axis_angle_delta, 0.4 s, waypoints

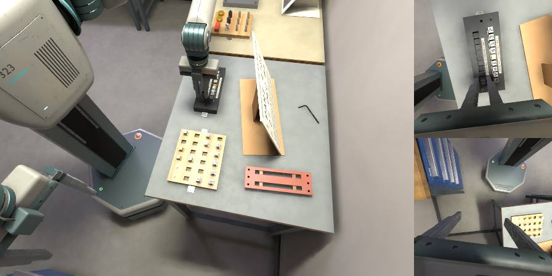R 393 -261 1074, 0 0 -100, 0 100 0, 128. L 410 299 858, 0 0 -100, 97 26 0, 22. Base. Camera 701 -162 1540, -24 38 -89, 89 44 -5

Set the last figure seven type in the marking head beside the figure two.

right position: 0.0 -0.1 0.0; rotation: 0.83 -0.56 0.07 0.1
left position: 1.2 -16.2 0.6; rotation: 0.63 0.70 -0.33 0.1
base: 0.0 0.0 0.0
